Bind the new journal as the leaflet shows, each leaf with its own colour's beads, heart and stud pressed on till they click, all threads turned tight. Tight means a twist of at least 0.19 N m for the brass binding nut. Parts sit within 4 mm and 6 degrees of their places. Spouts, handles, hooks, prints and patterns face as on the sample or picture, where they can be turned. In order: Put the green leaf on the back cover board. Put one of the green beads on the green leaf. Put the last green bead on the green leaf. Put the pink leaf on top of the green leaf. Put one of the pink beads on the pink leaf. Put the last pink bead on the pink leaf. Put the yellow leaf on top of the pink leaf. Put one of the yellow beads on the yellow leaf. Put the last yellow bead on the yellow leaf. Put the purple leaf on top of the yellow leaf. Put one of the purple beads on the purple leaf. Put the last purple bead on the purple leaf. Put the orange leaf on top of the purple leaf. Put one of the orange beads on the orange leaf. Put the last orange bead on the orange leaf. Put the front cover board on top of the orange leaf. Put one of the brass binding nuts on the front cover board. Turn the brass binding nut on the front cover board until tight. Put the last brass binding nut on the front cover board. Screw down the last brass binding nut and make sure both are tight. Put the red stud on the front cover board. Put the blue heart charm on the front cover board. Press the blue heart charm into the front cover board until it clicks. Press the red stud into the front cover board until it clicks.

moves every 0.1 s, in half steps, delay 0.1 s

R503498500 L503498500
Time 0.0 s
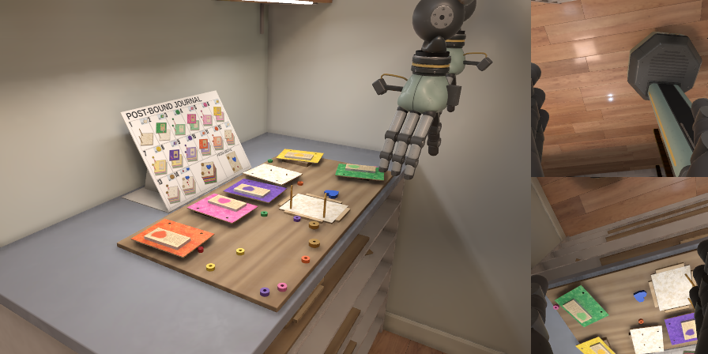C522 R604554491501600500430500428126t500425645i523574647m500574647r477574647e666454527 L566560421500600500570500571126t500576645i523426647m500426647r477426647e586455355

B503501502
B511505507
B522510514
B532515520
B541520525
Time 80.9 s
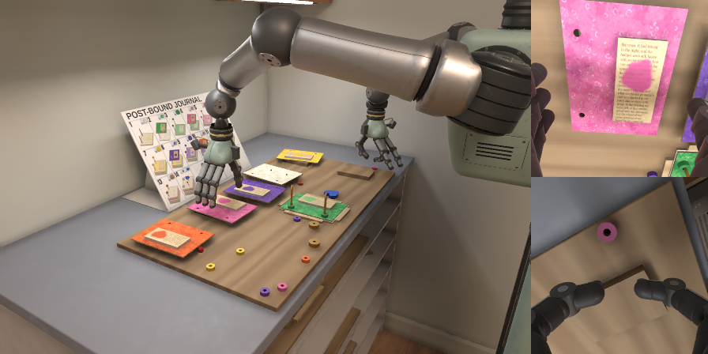C522 R593617580500600500560500420023t500479629i523602629m500520630r477602629e662520590 L471610497500600501555499583123t500571645i523431647m500431647r477431647e505510435

R518500516
R504498501500498500500
hold
hold
hold
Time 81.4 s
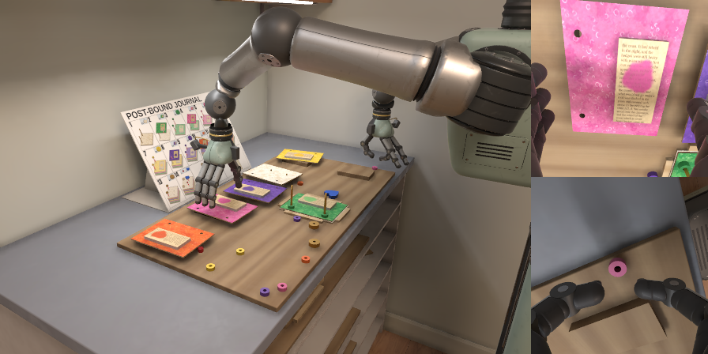C522 R596618584500600499563499422023t500479629i523602629m500520630r477602629e665521589 L470611497500600501555499583123t500571645i523431647m500431647r477431647e505510435

hold
hold
R499498496 L500500494
hold
hold
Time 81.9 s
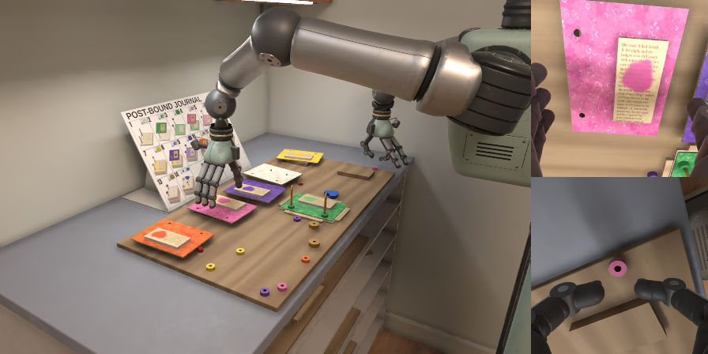C522 R596618584500600499563499422023t500479629i523602629m500520630r477602629e665521589 L470611497500600501556499583123t500571645i523431647m500431647r477431647e505510435

L500498497
hold
R500504497503500500500t500498500m500502500 L500506497
R500518497 L499524496
R500528497m500502500e487512504 L499538496
R500530497 L500542497
R500526497 L501534499e499536510
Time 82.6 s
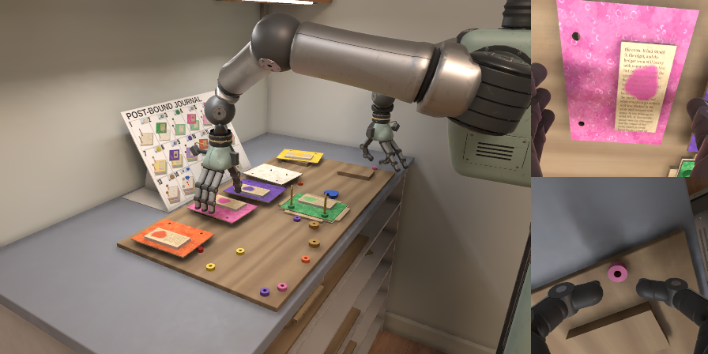C522 R596623584500600500563500422027t500477629i523602629m500522630r477602629e663523590 L470618497500600501555499583123t500571645i523431647m500431647r477431647e504515436

R500518497 L503526497e499532507
R503510497 L501514496e499522504
L500504497
L501500496
hold
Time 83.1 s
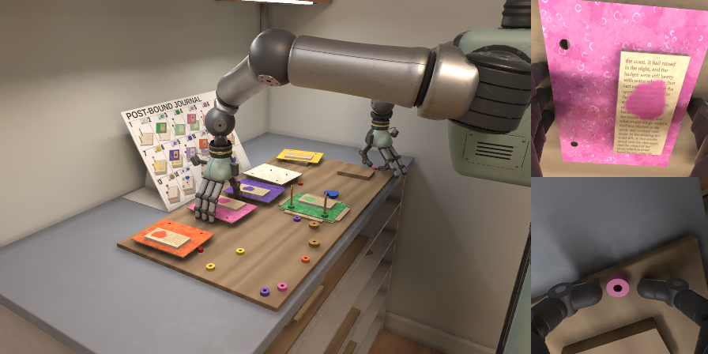C522 R596626583500600500563500422027t500477629i523602629m500522630r477602629e662523590 L470622497500600501555499583123t500571645i523431647m500431647r477431647e503519436

hold
R500498497 L501498499501498499500t500497500i500503500m500503500r500503500
Lt500495500i500504500m500504500r500505500
Li500504500m500504500
Lt500497500i500504500m500504500r500504500
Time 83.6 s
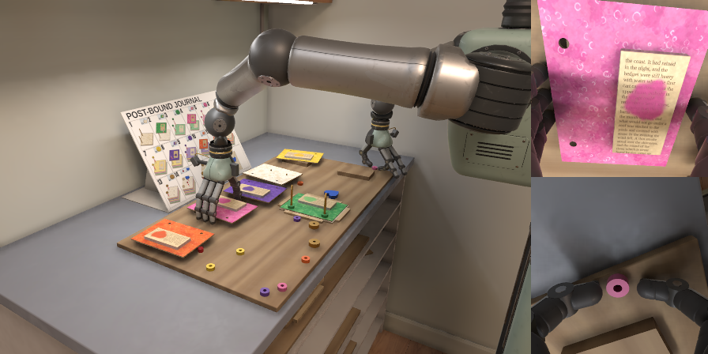C522 R596626583500600500563500422027t500477629i523602629m500522630r477602629e662523590 L470622497501600501555499584115t500567645i523435647m500435647r477436647e503519436

Lt500497500i500504500m500504500
Lt500501500i500499500m500499500r500499500
Lt500498501i500499500m500499500r500501500
Lt500497501m500500501
Lt500495501i500503500m500503500r500504500
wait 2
